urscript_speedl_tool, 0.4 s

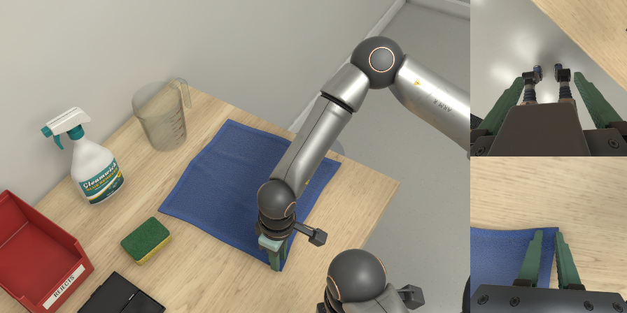R 4 948 484, -1 100 1, -52 0 -86, 18. L 94 792 261, 0 100 0, -16 0 99, 80. Camera 963, -7 77 63, 100 9 0

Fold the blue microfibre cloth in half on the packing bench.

speedl(in_tool([-0.001, -0.002, 0.000, -0.02, 0.01, 0.00]), a=5) # right
rq_move(213) # right
speedl(in_tool([0.000, 0.000, 0.000, 0.00, 0.00, 0.00]), a=5) # left
rq_move(0) # left
